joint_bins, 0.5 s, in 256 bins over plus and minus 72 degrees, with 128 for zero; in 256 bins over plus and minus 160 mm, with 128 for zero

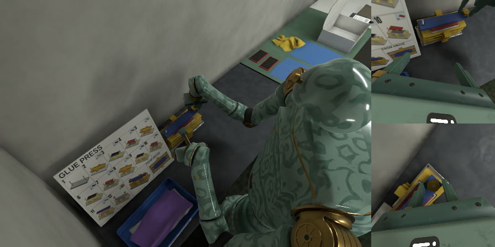R joints 21 13 6 107 110 159 -13, 439 -374 111, 10 -21 -97, -91 -41 0, 44. L joints 35 5 -49 111 64 -104 33, 414 -87 182, 28 -56 -78, -89 -46 1, 110. Torso joints 383. Base. Camera 315 383 992, 13 -59 -80, -98 -21 0

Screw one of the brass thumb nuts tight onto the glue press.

133 150 119 116 171 131 114 102 128 128 128 128 128 128 128 255 128 128 128 128
